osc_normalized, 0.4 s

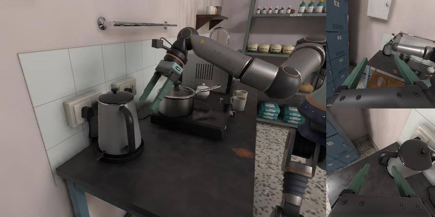R 429 -673 225, 53 -33 -78, -57 -82 -5, 66. L 376 63 343, 26 -96 -7, -91 -27 32, 80. Camera 887 -408 436, -83 -39 -40, -43 90 1

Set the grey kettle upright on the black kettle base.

[-0.089, 0.056, 0.156, 0.000, 0.000, 0.000, -0.75, 0.000, 0.000, 0.000, 0.000, 0.000, 0.000, -1.00]
